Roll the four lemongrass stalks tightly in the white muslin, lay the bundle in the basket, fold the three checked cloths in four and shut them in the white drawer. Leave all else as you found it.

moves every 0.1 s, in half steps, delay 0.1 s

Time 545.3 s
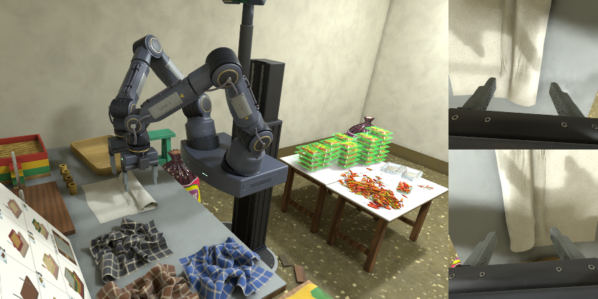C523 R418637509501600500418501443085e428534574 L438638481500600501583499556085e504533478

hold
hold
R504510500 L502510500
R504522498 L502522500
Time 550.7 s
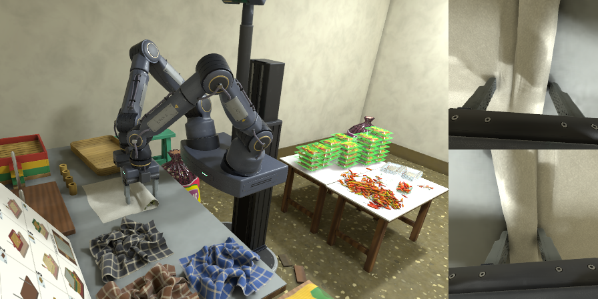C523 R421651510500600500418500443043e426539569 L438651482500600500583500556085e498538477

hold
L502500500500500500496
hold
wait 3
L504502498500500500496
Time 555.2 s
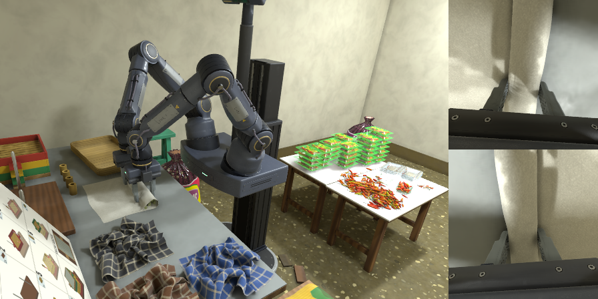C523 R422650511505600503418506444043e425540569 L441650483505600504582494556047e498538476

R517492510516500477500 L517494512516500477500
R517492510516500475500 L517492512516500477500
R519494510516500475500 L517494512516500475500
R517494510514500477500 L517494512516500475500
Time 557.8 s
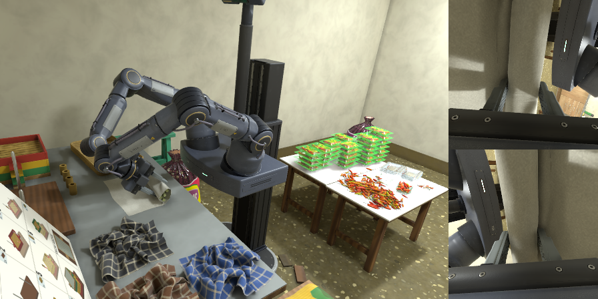C523 R434644520565561544449579466043e411566559 L453645493562566542555425537047e483560469

L500504498481500530500
L500506496479500530500
L500504498479500530500
R502500500500500500496 L500502498479500530500
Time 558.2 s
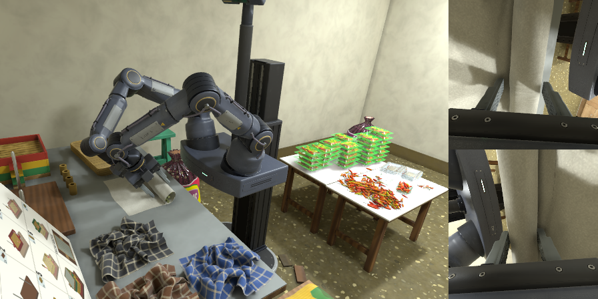C523 R434644520565561544449579465042e411566559 L452645492546583532568444547061e490549471

L500504498481500530500
R504502500 L500504498481500530500
L500504498479500530500
L500502496479500530500
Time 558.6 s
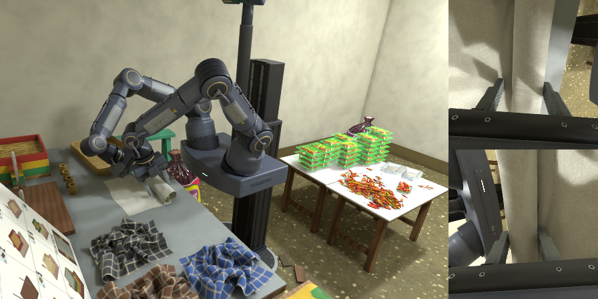C523 R434644520565561544449579465043e411566559 L452646492527594519578467553061e498540474

L500502496479500530500
L500502496479500530500
L498502496479500530500
L498502496479500532500
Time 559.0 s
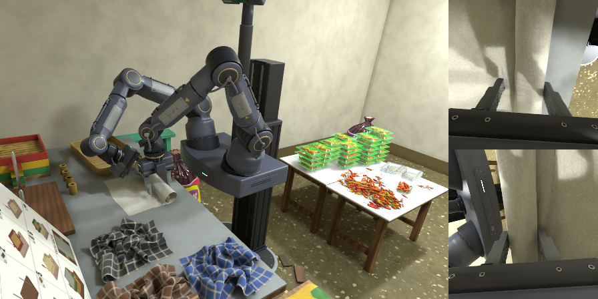C523 R434644520565561544449579465043e411566559 L451646491506600504582493556061e505532480

L498502496479500532500
L498502498479500530500
L498502496479500530500e483482551
L498500496479500530500
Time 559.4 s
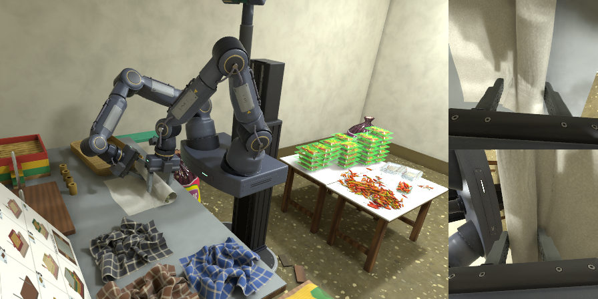C523 R434644520565561544449579466043e411566559 L450646491484598489581520555061e508526489

L500502498484500525500
L502504500488500517500
L504504496489498515500e465500551
L504502498491498515500e472506525
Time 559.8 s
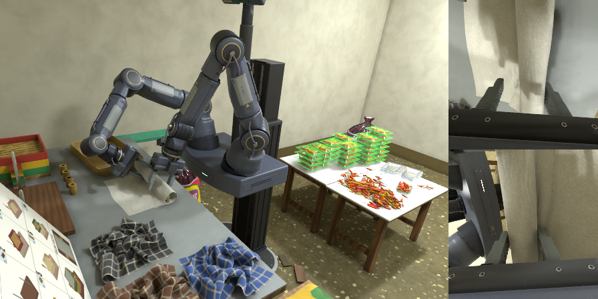C523 R434644520565561544449579465043e411566559 L449646490468592478576539552061e506521502

L502502498491500513500
L500502498493500511500
hold
hold
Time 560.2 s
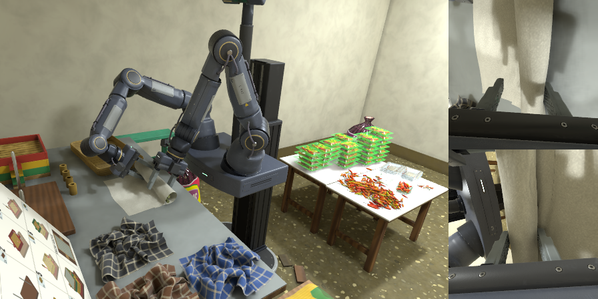C523 R434644520565561544449579465043e411566559 L449646490459587472572549549061e504522502

hold
hold
L504504500
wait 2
L504504498
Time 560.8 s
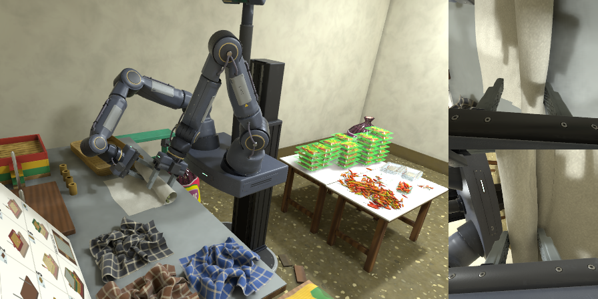C523 R434644520565561544449579465043e411566559 L449646490459586471571550549061e504522502

hold
hold
L504504500500500500496
hold
hold
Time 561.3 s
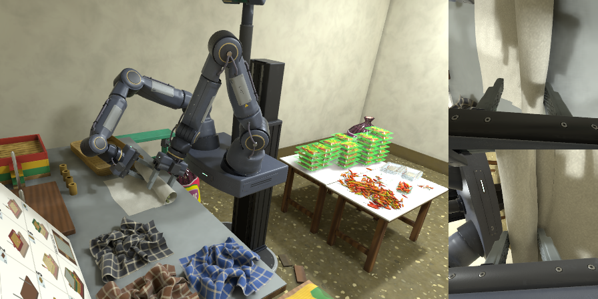C523 R434644520565561544449579465043e411566559 L449646490459587471572550549061e504522502

hold
hold
L504502498500500500496
hold
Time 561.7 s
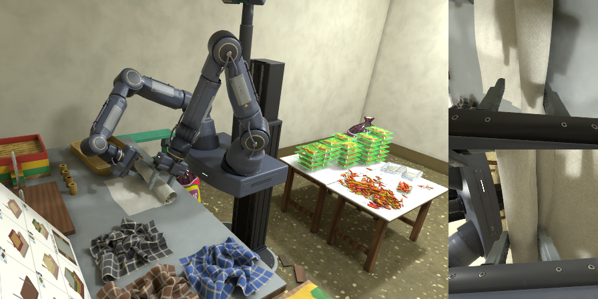C523 R434644520565561544449579465043e411566559 L449646490459587471572550549053e504522502

L504502500500500502496
hold
L504504498500500500496
hold
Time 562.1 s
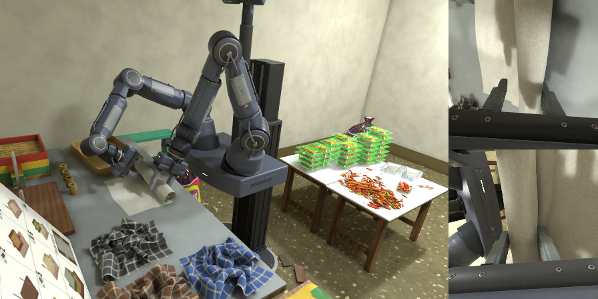C523 R434644520565561544449579465043e411566559 L449646490458586471571550549045e504522501

L502504500500500500496
hold
L504502500500500500496
hold
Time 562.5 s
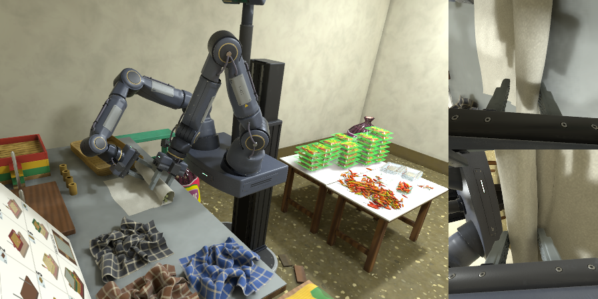C523 R434644520565561544449579465043e411566559 L449646490459586471572550549038e504522502

L504502498502500500496
L504504498
L504504498500500502496
L504504500
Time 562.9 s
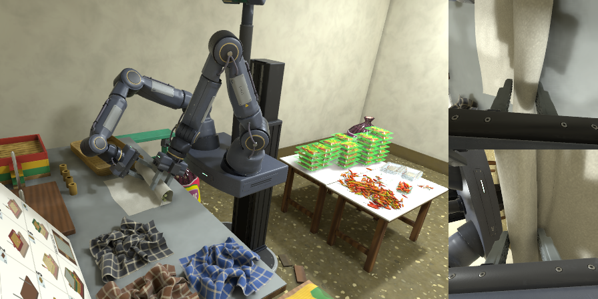C523 R434644520565561544449579465043e411566559 L449646490459587472571550549030e505522502

L504504500500500500496
hold
L502502500500500500496
hold
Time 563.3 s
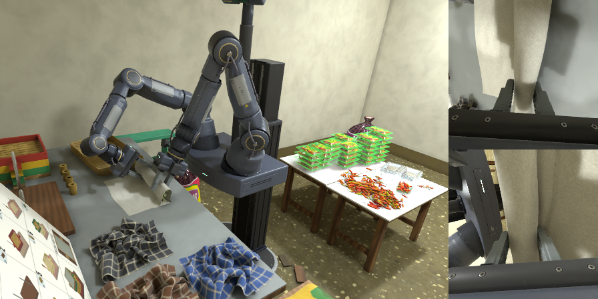C523 R434644520565562544449579465043e411566559 L449646490459587472572550549028e504522501

R504500500500498500506 L504502500500500500496
L504504500500500500505
R504500500500500500500
hold
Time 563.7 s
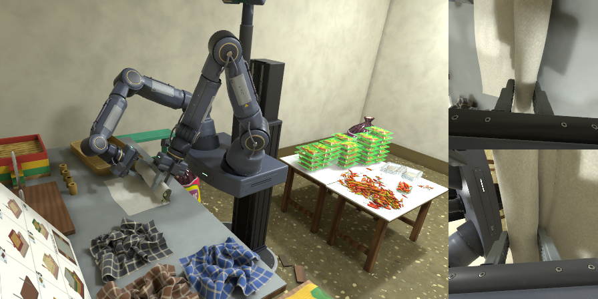C523 R434644520565562545449579465044e411566559 L449646490459587472572550549026e504522502

L502502498500500502505
hold
hold
L504502500
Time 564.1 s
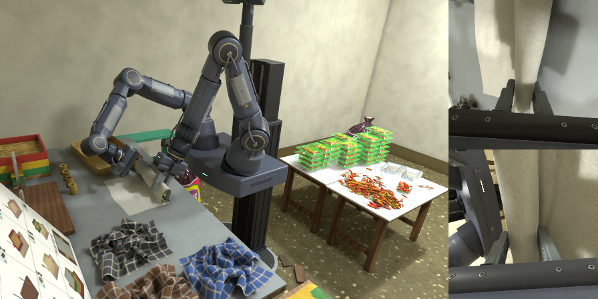C523 R434644520565562544449579465044e411565559 L449646490459587472572550549026e504522501

hold
hold
hold
hold
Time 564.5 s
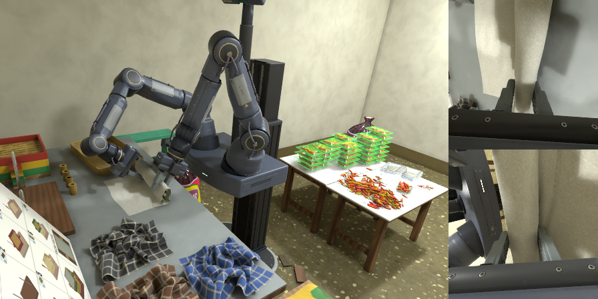C523 R434644520565562544449579465044e411566559 L449646490459587472571550549025e504522501

hold
hold
L504504500500500500505
hold
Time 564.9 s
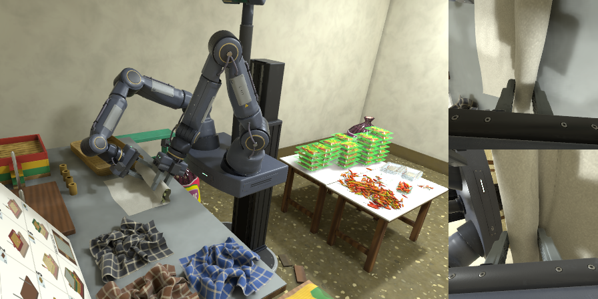C523 R434644520565562544449579465044e411566559 L449646490459587472571550549024e504522501

R504500500500500500506 L504502500500500500505
hold
hold
hold
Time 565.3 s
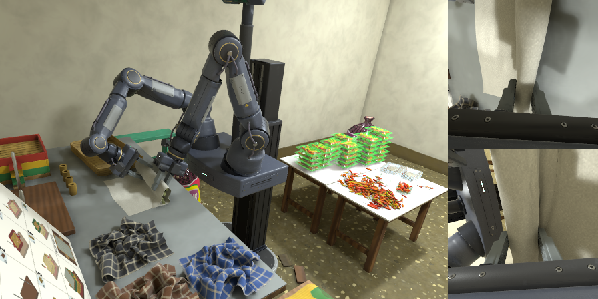C523 R434644520565562544449579466045e411565559 L449646490459587472572550549022e505522502

L502506498500500500505
R502500500500500500506
hold
hold
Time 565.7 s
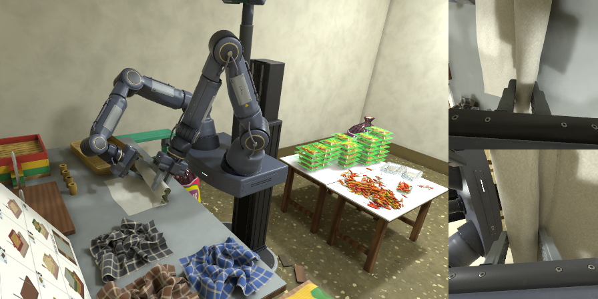C523 R434644520565561545449579466045e411566559 L449645490458586471572551548021e505522502

R504500500495498508519 L510512499505498490500
R504500500491498513500 L508512499509498487500
R502504500488500517500 L498504500511500489500e491508487
R502506500488502517500 L500502500511500487505e509518428
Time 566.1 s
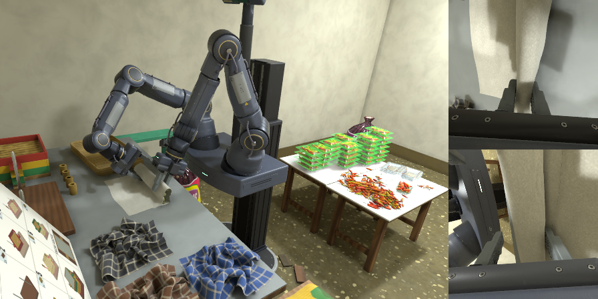C523 R434644520562566543445575462063e412563560 L449646490464590474574544550020e504521505

R502504500488500519500 L506502499512500483500
R502504500486500521500 L508502503514500479500
R500504500482500524500 L508502505516500475500
R500504498481500528500 L508504503520500474500
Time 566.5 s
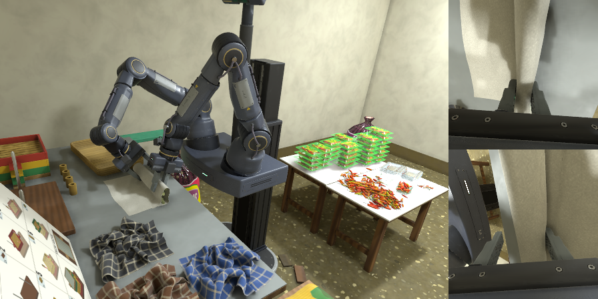C523 R434644520552578536436563456064e414556564 L449646490476596483579530554020e508524494

R498504496481500528500 L508504503521500472500
R498506496481500526500 L506502503521500472500
R498506498481500528500 L506500505519502472500
R498504496481500528500 L506500503519502474500
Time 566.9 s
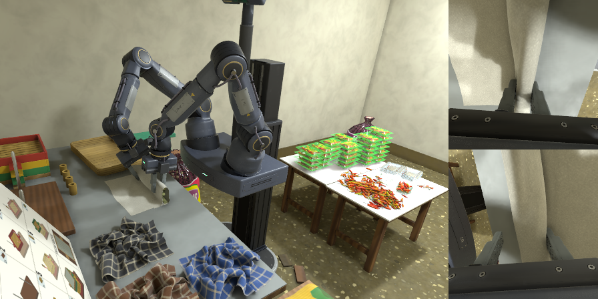C523 R433645519535591524425542449064e418546569 L450646490496600497582505557020e507529482

R498502496481500528500 L506502503519500474500
R498502496481500528500 L506502501521500472500
R498502498481500528500 L504500502519500472500
R498504498481500528500 L504500502519500474500
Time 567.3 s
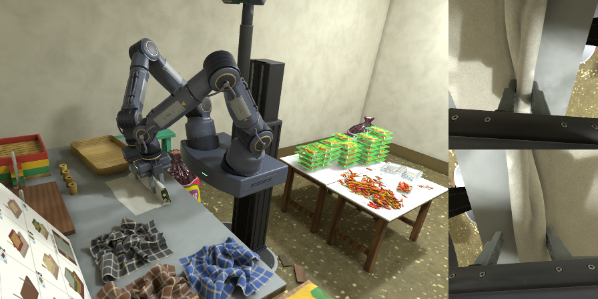C523 R432646518516598511419519444064e424538572 L450646491516598511581481555020e503535476

R498504498481500528500 L504500502519500474500
R500502496481500528500 L506500501519500474500
R500500498481500528500 L506500501519500474500
R500502498481500528500 L506500501519500472500
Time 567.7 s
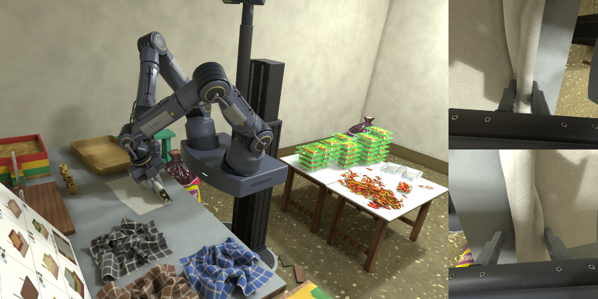C523 R432646518496600497418495444064e433531574 L451646491534591524575458551020e496543472

R498502498481500528500 L504500500519500472500
R498502498481500528500 L504500500519500472500
R500500498481500528500 L506498501519500474500
R502500498483500527500 L506500501519500474500
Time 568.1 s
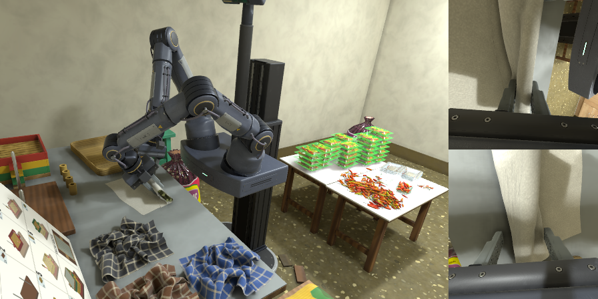C523 R431646517476596483421471446064e445525572 L451645491552578535564437544020e488553470

R502500498483500527500e580496459 L506500503518500476500
R500500498486500521500 L504500500514500479500
R502500498491502513500 L504500500509500487500
R502502500495502508500 L504500500505500492500
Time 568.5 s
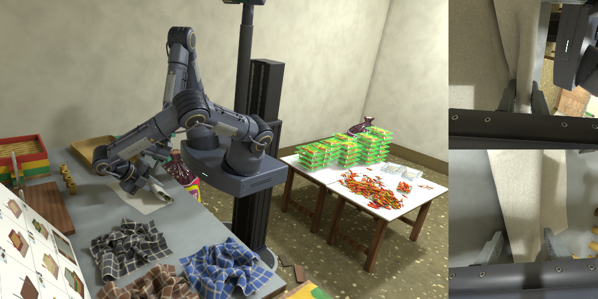C523 R430646517461588473428453450064e462523566 L451645491563564544553423536020e482562469

R502502500498500504500e509508485
Re501506488
hold
hold
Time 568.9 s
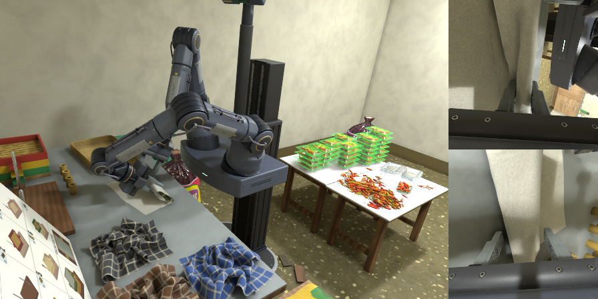C523 R430646517459587472429450451064e467523565 L451645491565562545551421535020e481564469

hold
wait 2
L504500502
hold
hold
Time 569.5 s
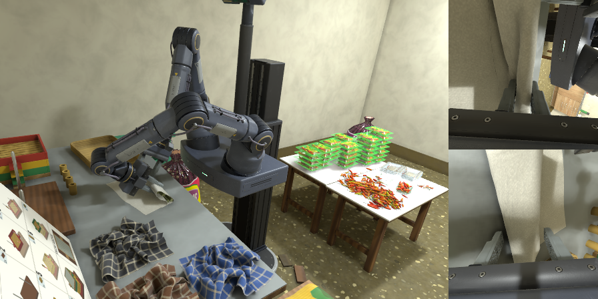C523 R430646517459587472429450451064e467523564 L451645492565562545551421535020e481564469

hold
R502504500504500496510
R500506498507500489500
R498508496512502483500
R498510498516500477500
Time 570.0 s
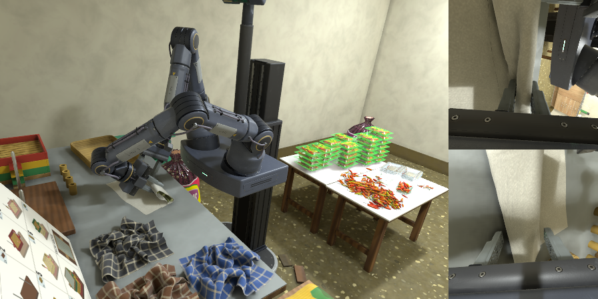C523 R430646517462589474427454450064e464523565 L451645492565562545551421535020e481564469

R500510498518500476500
R500510498516500475500
R502510498516500475500
R502512498516498475500
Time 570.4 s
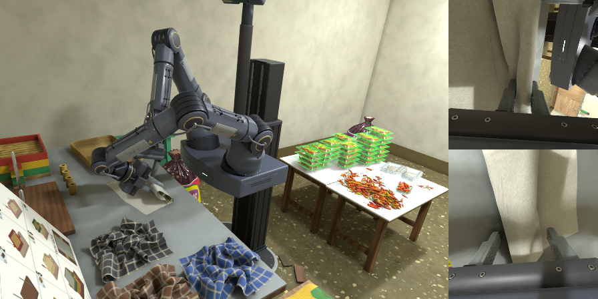C523 R429648516477596485420473446074e445526570 L451645492565562545551421535020e481564469

R502512498516498475500
R504512498514500477500
R504508500512500483500
R504506500507500489500
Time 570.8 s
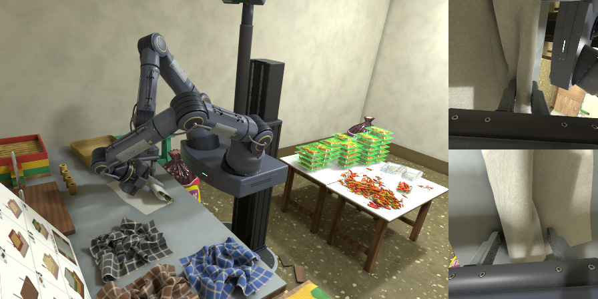C523 R429650516495600497418494444074e433533571 L451645492565562545551421535020e481564469

R502504498
hold
hold
hold
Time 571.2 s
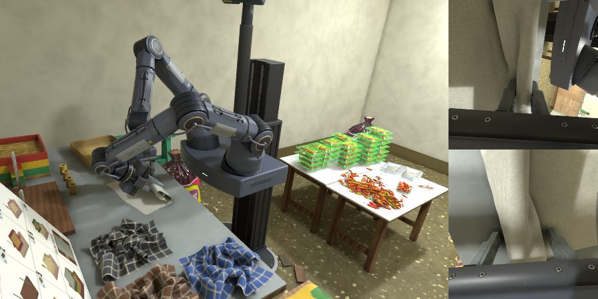C523 R429651516500600500417500444074e430535571 L451645492565562545551421535020e481564469

R504502502500500500496
R506502503
R510502505
R512500505
R510500505
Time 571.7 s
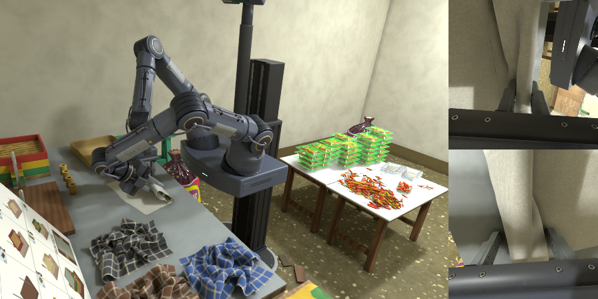C523 R430651517500600500417500444070e430535571 L451645492565562545551421535020e481564469

R510500505500500500496
R510502505
R510502505500500500496
hold
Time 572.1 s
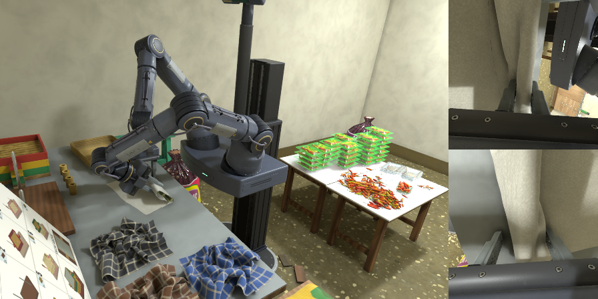C523 R431651518500600500417500444062e430534571 L451645492565562545551421535020e481564469

R504500500502500502496
hold
R504502500500500500496
hold
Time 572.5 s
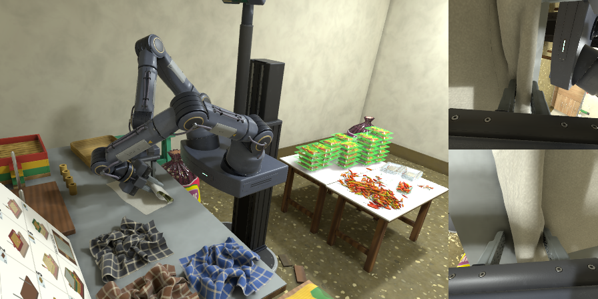C523 R431651518500600500417500444054e431534571 L451645492565562545551421535020e481564469

R502502500500500500496
hold
R502500500500500500496
hold
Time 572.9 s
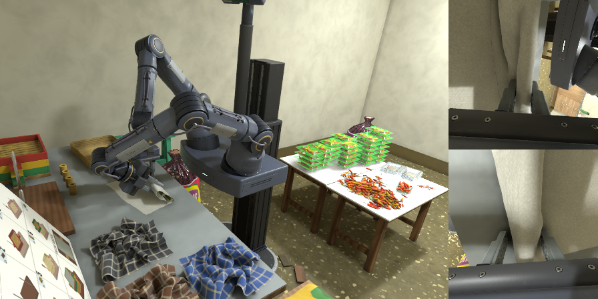C523 R431651518500600500417500444046e431534571 L451645492565562545551421535020e481564469

R504500500500500500496
hold
R504502500500500500496
hold
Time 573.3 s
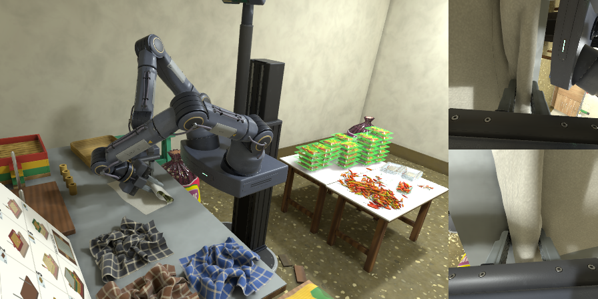C523 R431651518500600500417500444039e431534571 L451645492565562545551421535020e481564469

R502502500500500500496
hold
hold
hold
R502502500500500502496 L508496505498500504536
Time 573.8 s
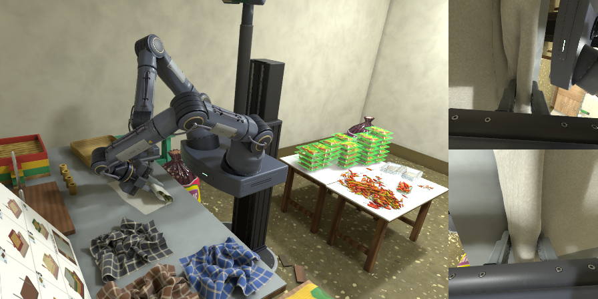C523 R431651518500600500418500443038e431534571 L451645492565562545551421535020e481564469

L513490507495500508500
R504502500500502500505 L515488509493500511500
L513494507491500515500
L508502505486500521500
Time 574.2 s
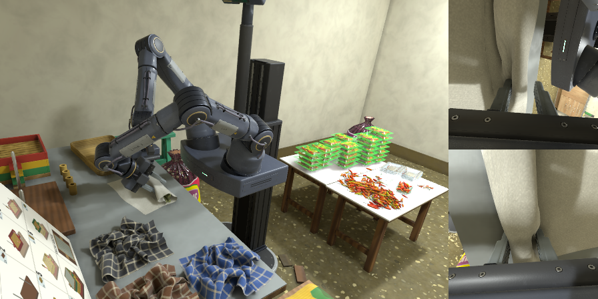C523 R431651518500600500418500443037e431534571 L453643493562566543555425537041e484559469

R502502498500500500505 L504508500484500525500
L502512498481500528500
R502500500500500502506 L502512498479500530500
L500512498479500532500
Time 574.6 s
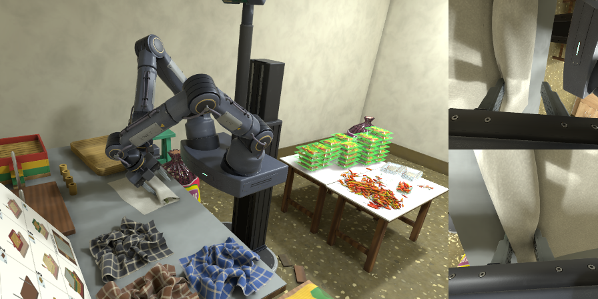C523 R431651518500600500418500443031e431534571 L453644493549580534566440545056e490550470

R504502500 L500514498479500532500
L500512498481500526500
L502506498
hold
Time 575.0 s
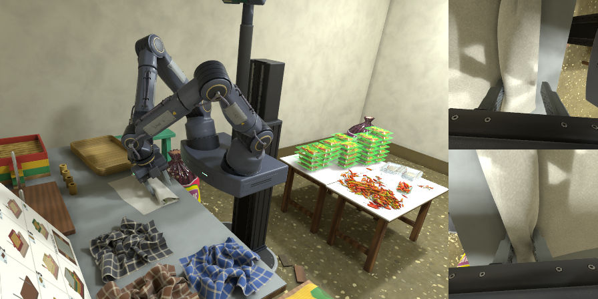C523 R431651518499600500417499444027e431533571 L453646493531593521577463552056e497541473

hold
hold
hold
hold
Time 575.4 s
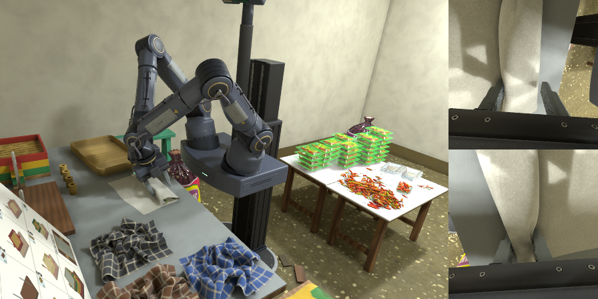C523 R431651518500600500418499443027e431533571 L453647493530593520577464553056e498541473

hold
hold
hold
hold
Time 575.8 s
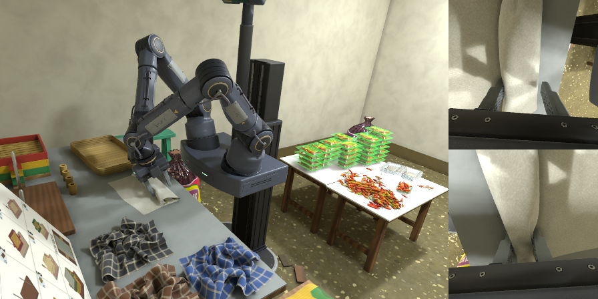C523 R431651518500600500417499444027e431533571 L453647493530593520577464553056e498541473

hold
hold
hold
hold
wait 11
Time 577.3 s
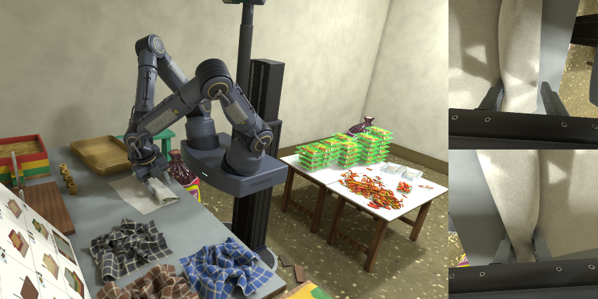C523 R431651518500600500417499444028e431533571 L453647493530593520577464553056e498541473

hold
hold
hold
hold
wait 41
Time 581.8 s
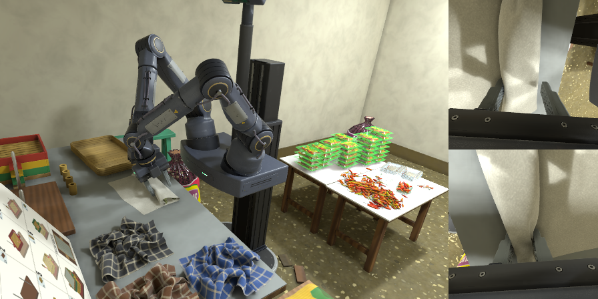C523 R431651518500600500417499444028e431533571 L453647493530593520577464553056e498541473

hold
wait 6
L506504503493500511510
L508508503486500521500
L506512501481500528500
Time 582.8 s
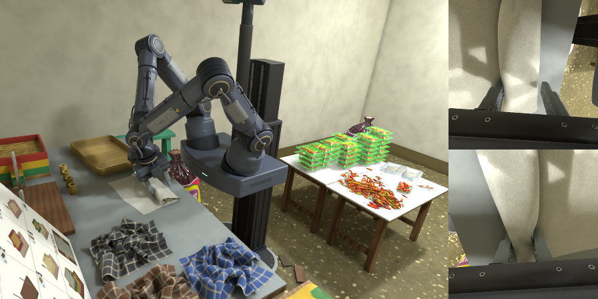C523 R431651518500600500417499444028e431533571 L453647493525595517579469554056e499540474

L502516498481500530500
L500516498481500526500
L498512498486500521500
L498510498490500517500
